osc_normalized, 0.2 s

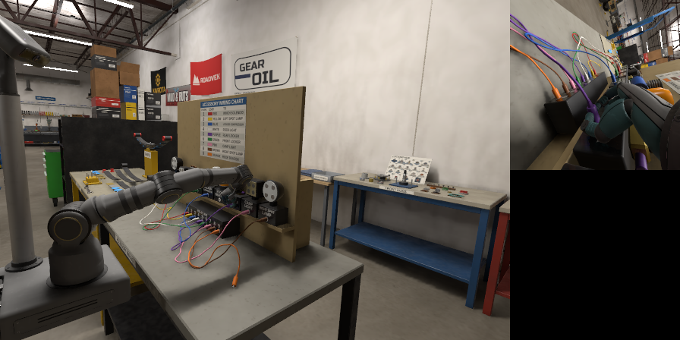R 643 62 1040, 36 15 -92, -18 98 9, 3, tips 19 28 90, 15 49 92, 5 38 52. Base. Camera -34 -882 1383, 64 75 -15, 76 -65 4

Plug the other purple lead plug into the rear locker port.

[-0.021, 0.001, -0.003, 0.000, 0.000, 0.000, 1.00, 0.004, -0.044, 0.027, -0.013, 0.049, 0.039, 0.000, 0.000, 0.000, 0.000, 0.000, 0.000]
